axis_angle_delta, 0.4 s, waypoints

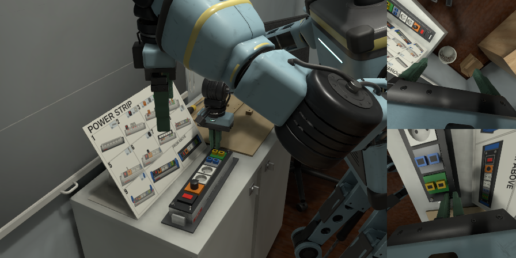R 393 -213 67, 0 0 -100, 91 -41 0, 8. L 508 263 459, 0 0 -100, 0 100 0, 110. Base. Camera 457 838 753, 1 -86 -51, -100 1 -2

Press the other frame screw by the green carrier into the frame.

right position: 0.0 0.1 0.0; rotation: 0.79 -0.44 -0.44 0.2; gripper: 0.6
left position: 0.0 0.0 0.0
base: 0.0 0.0 0.0
